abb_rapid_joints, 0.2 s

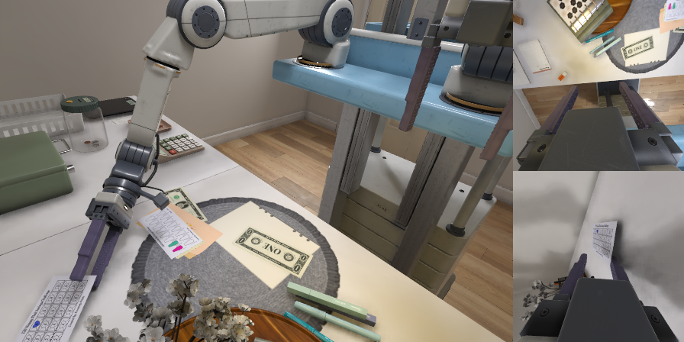R joints 9 84 73 115 50 -67, 908 -114 785, 65 59 -47, -35 -32 -88, 44. L joints 6 -1 132 0 49 -6, 550 214 1079, 0 0 -100, 0 -100 0, 80. Torso joints 758. Camera 932 300 1206, -59 -62 -52, -75 66 6
T_ROB_R: MoveAbsJ [8.9,84.5,72.8,115.5,49.6,-66.6], vmax, fine, tool0;
T_ROB_R: g_MoveTo 43.9;
T_ROB_L: MoveAbsJ [6.2,-1.1,132.3,0.0,48.8,-6.2], vmax, fine, tool0;
T_ROB_L: g_MoveTo 80.0;
Set_torso [758.1];

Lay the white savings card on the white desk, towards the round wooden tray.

T_ROB_R: MoveAbsJ [5.5,79.3,72.4,104.3,35.6,-52.8], vmax, fine, tool0;
T_ROB_R: g_MoveTo 48.9;
